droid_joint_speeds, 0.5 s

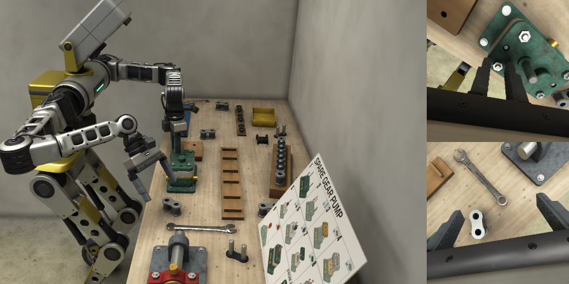R joints 106 90 -101 129 -120 80 69, 415 -410 133, 52 -27 -81, -46 -89 0, 110. L joints 90 -6 -83 74 -92 97 110, 411 -109 103, 0 0 -100, 49 -87 0, 22. Torso joints 346. Base. Camera 642 -1411 826, -6 88 -47, 100 8 2

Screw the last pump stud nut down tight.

[0.00, 0.00, 0.00, 0.00, 0.00, 0.00, 0.00, 0.00, 0.00, 0.00, 0.00, -0.01, 0.00, 0.00, 0.64, 0.97, 0.000, 0.000, 0.000, 0.000]
